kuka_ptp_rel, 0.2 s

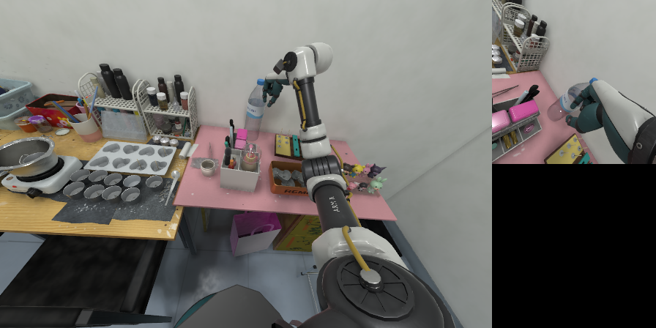R joints 63 51 88 46 -95 4, 588 -531 263, 14 0 -99, 98 -12 14, 6, tips 15 32 125, 16 62 126, 7 44 75, -10 40 66, -22 39 59. Torso joints 172. Base. Head -38 36. Camera 168 -59 543, 49 -49 -72, -60 -79 13

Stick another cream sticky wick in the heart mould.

PTP_REL {A1 1.02, A2 0.75, A3 0.44, A4 0.92, A5 -0.32, A6 0.47}
GRIP(6.5)
SET_torso({t1 -14.6})
